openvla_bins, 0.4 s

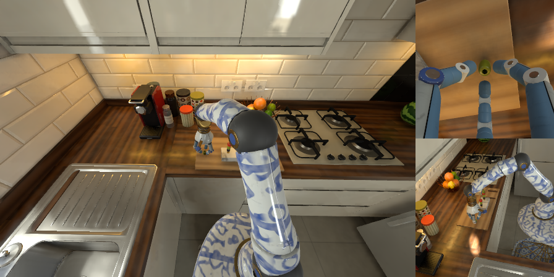R -17 63 757, 0 69 72, -70 -51 50, 27, tips 0 -21 147, 19 10 147, -18 11 147. Base. Camera 1547, 0 -69 -72

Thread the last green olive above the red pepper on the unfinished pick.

128 136 137 128 128 128 27 128 133 128 124 126 128 132 126 128 128 128 128
